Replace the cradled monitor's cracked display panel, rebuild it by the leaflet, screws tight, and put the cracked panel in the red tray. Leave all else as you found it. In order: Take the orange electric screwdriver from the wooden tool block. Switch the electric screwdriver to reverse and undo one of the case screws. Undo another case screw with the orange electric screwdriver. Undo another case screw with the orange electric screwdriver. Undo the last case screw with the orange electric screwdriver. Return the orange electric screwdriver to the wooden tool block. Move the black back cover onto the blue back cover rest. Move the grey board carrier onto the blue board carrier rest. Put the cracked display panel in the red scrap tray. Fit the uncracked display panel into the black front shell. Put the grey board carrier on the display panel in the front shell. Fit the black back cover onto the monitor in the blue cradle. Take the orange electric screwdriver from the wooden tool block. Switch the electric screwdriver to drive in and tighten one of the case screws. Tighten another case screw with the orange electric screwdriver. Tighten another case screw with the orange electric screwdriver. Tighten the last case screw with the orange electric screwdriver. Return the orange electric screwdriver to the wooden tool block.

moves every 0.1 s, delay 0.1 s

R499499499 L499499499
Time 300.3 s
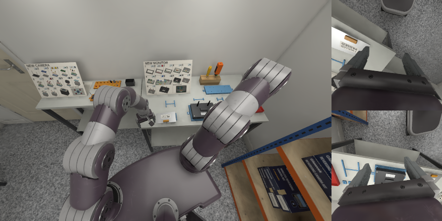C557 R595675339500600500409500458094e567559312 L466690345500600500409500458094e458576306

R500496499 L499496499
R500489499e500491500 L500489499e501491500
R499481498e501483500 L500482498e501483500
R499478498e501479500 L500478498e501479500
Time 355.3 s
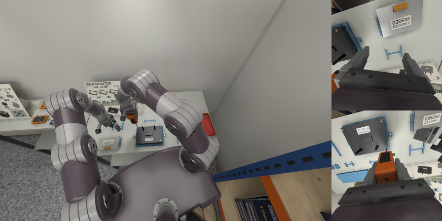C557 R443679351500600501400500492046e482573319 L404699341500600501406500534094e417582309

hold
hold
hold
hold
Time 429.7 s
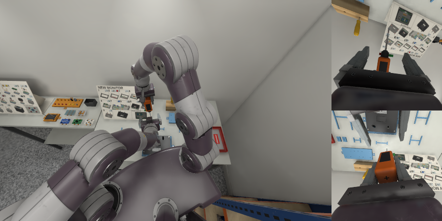C557 R472644354501600499402501480046e505544312 L474660343485553583402500482094e463571265

L497502517
L495503526
L495503528
R500498499 L496502523
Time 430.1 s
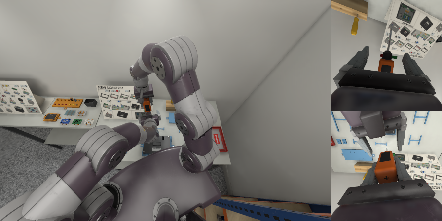C557 R471645354501600499402501482046e504544311 L472662352484553583402500481094e463573269

L499500515
L501499506
L504499501
L509499500
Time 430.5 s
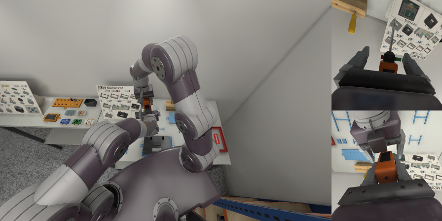C557 R471645353501600499402501482046e504544311 L472663358484553583402500482094e463576273

L511499500
R500498499 L511499500
L509499501
L506499500
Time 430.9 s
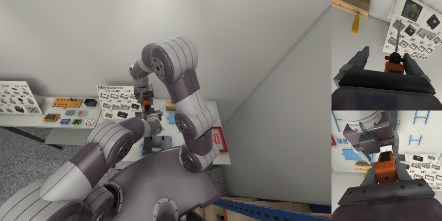C557 R471645354501600499402501482046e504544311 L476663358484553583402500481094e465576274

L504498499
R498498498500500502500
R497498498
L502498500
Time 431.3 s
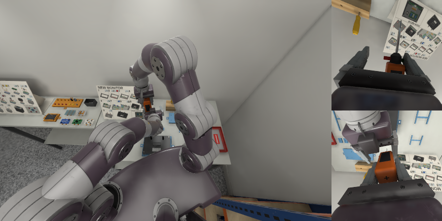C557 R472645354503600500402502481046e504544311 L477663358484553583402500481094e466577274

hold
hold
L498498499
L494498497
L493498495
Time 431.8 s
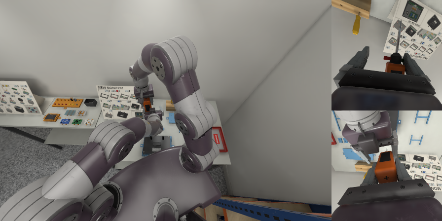C557 R471645354502600500402502481046e504544311 L477663358485553583402500481094e466577274

L494498491
L498496477
Re501500500 L501494464e502485485
L500494464500500501500e503485486
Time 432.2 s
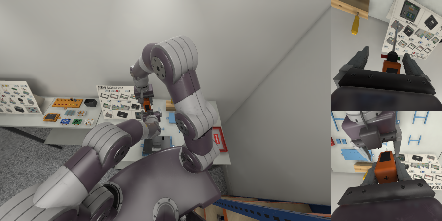C557 R471645353501600499402500481046e504544311 L475662353485553583402500482094e464575270

Re499499501 L497495471498500502500e500487488
L488498481494499505500
L478501488490498507500
Re501500499 L471502491487498509500e495483507
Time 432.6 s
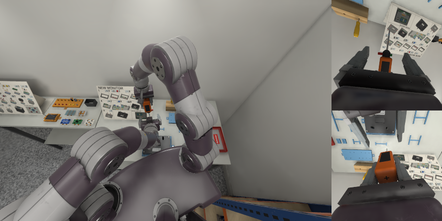C557 R471645354501600499402500481046e504544312 L473661342483556581402496482094e464569266

Re501501499 L466502491485499510500e494480511
L465502490484499509500
L464501489483499508500
L464501490483500507500
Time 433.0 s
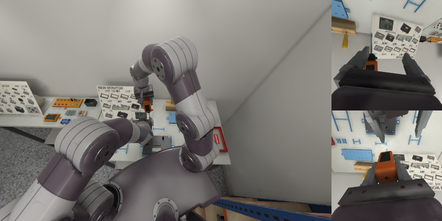C557 R471645354501600499402500481046e504544311 L460662338474569568403480483094e460561269

L464503490483500506500
L464506491482501505500
L465508493483502503500
L467513497483503501500
